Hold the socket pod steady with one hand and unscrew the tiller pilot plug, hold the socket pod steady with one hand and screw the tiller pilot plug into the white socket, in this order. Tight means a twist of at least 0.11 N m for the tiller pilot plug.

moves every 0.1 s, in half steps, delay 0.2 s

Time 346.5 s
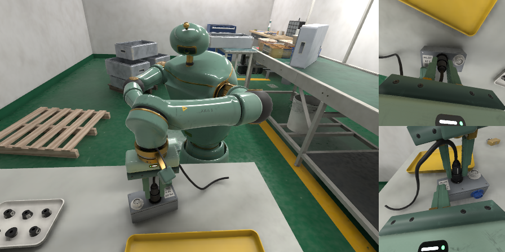C531 R485604340530539413406500467000e438578453 L478603330500600500403500476023e541555366

hold
hold
L500500500500508500500
L500502500500546500500
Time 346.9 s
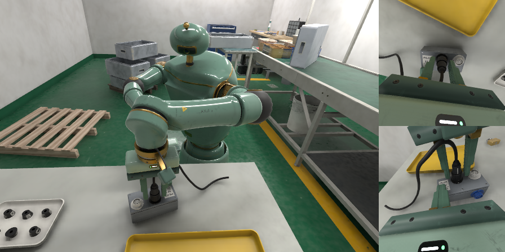C531 R485604340530539413406500467000e438578453 L479603330500600501403500476033e541555366

L500502500498588500500
L500502498498604500500
L500502498500608500500
L500502498500608500500
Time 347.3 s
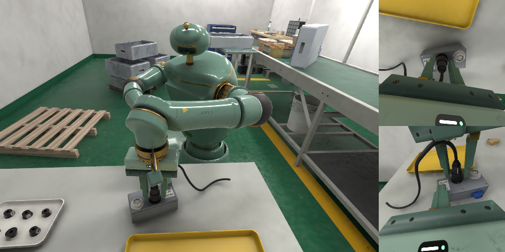C531 R485604340530539413406500467000e438578453 L478603330500600500402500521033e541559364

L500502500498608500500
L500502500498608500500
L500502498498608498500
L500502498498608498500
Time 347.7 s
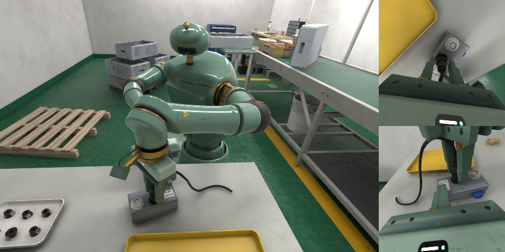C531 R485604340530539413406500467000e438578453 L478603330499600501451499587033e541564363

L500502500500608500500
L500500500500608500500
L500500500500608500500
L500502500498608500500
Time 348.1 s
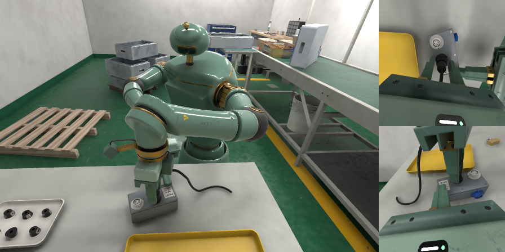C531 R485604340530539413406500467000e438578453 L478603330500600501532500595033e539569362

L500502498498600500500
L500502498500562500500
hold
hold
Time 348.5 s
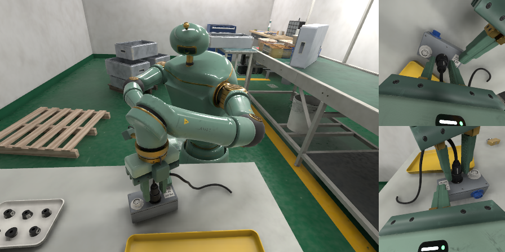C531 R485604340530539413406500467000e438578453 L478603330500600500588500547033e538573362

L500502500500498500494
hold
hold
L500500498500500500494
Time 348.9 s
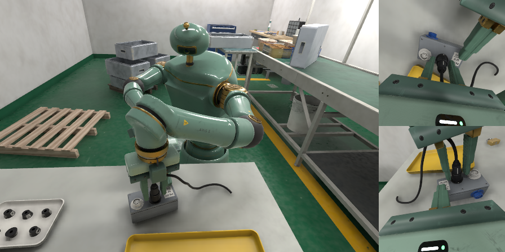C531 R485604340530539413406500467000e438578453 L478603330500600500590500544027e538573362

hold
L500500498500500500494
hold
L500500498500500500494
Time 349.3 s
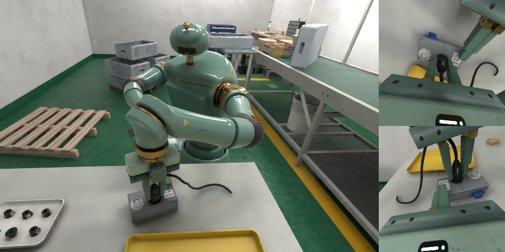C531 R485604340530539413406500467000e438578453 L478603330500600500590500544024e538573362

L500500498500494500500
L500500498500454500500
L500500498502412500500
L502500498502394500500
